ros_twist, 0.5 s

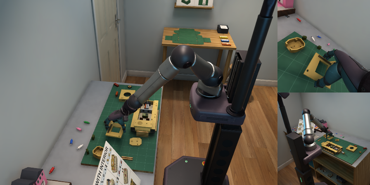R 560 198 85, 0 0 -100, 100 -8 0, 85, tips 15 -3 125, 23 96 126, 6 96 125, -10 43 56, -22 42 51. Base. Camera 291 1112 1010, 12 -81 -58, -99 -15 0

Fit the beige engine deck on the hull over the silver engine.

twist: {linear: {x: -0.054, y: -0.103, z: 0.031}, angular: {x: 0.01, y: 0.00, z: -0.69}}
gripper: {position: 0.070}
thumb: {thumb_x: 0.000, thumb_y: 0.000, thumb_z: 0.000}
index: {index_x: 0.000, index_y: 0.000, index_z: 0.000}
middle: {middle_x: 0.000, middle_y: 0.000, middle_z: 0.000}
ring: {ring_x: 0.000, ring_y: 0.000, ring_z: 0.000}
little: {little_x: 0.000, little_y: 0.000, little_z: 0.000}
cmd_vel: {linear: {x: 0.000, y: 0.000}, angular: {z: 0.000}}
